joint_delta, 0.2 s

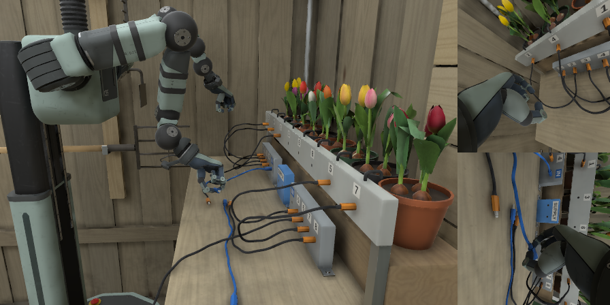R joints 111 -8 27 125 60 51 3, 440 -154 868, 28 -48 -83, 87 49 1, 2, tips 16 29 90, 16 48 92, 6 38 52, -9 36 46. L joints 136 30 42 121 71 9 29, 483 262 1030, 0 0 -100, -77 -64 0, 12, tips 14 -22 90, 14 -57 91, 6 -37 63, -8 -34 55. Torso joints 774. Base. Camera 429 -961 1198, 5 96 -26, 100 -6 -1

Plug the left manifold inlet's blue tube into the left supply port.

R589565499523311499245498t502512494i501487492m500500500r500501500 L500500500500500500500501t500500500i500499500m500500500r500500500
